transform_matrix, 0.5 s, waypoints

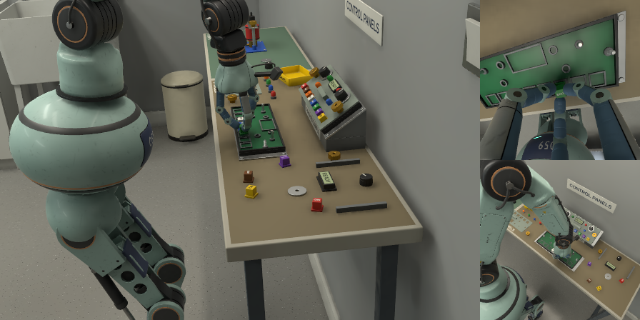R 303 -132 43, 8 9 -99, -71 -69 -12, 14, tips 0 -15 146, 12 7 146, -13 8 146. Base. Camera 231 -1361 542, 4 90 -43, 99 -8 -7
matrix: 0.700 -0.710 0.084 0.303 -0.715 -0.694 0.089 -0.132 -0.004 -0.122 -0.992 0.043; gripper: 0.014; thumb: 0.000 -0.015 0.146; index: 0.012 0.007 0.146; middle: -0.013 0.008 0.146
base: 0.000 0.000 0.000

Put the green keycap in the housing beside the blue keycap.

matrix: 0.699 -0.712 0.069 0.302 -0.715 -0.695 0.079 -0.135 -0.008 -0.104 -0.995 0.038; gripper: 0.000; thumb: 0.000 -0.008 0.143; index: 0.003 0.001 0.141; middle: -0.004 0.001 0.141
